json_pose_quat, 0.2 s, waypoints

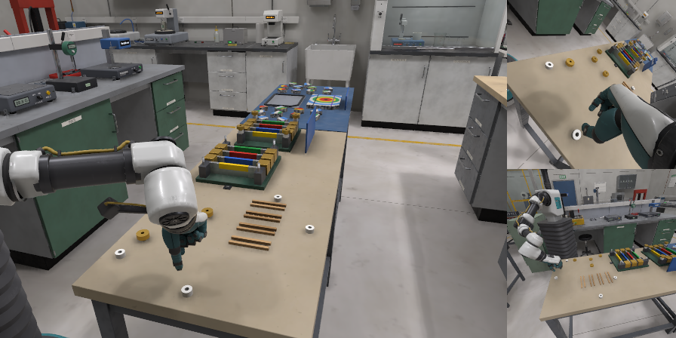R 372 -568 921, -1 2 -100, 65 76 0, 16, tips 15 25 124, 16 69 125, 6 43 73, -10 40 65, -21 39 59. Base. Camera 88 -1080 1381, 62 65 -43, 72 -70 -1
{"arm": {"position": [0.372, -0.568, 0.921], "rotation": [0.009, -0.346, -0.938, -0.005], "gripper": 0.016, "thumb": [0.015, 0.025, 0.124], "index": [0.016, 0.069, 0.125], "middle": [0.006, 0.043, 0.073], "ring": [-0.010, 0.040, 0.065], "little": [-0.021, 0.039, 0.059]}, "base": [0.000, 0.000, 0.000]}

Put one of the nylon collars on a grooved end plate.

{"arm": {"position": [0.363, -0.594, 0.894], "rotation": [0.004, -0.427, -0.904, 0.002], "gripper": 0.021, "thumb": [0.015, 0.022, 0.125], "index": [0.015, 0.072, 0.125], "middle": [0.006, 0.043, 0.074], "ring": [-0.010, 0.040, 0.066], "little": [-0.021, 0.039, 0.060]}}
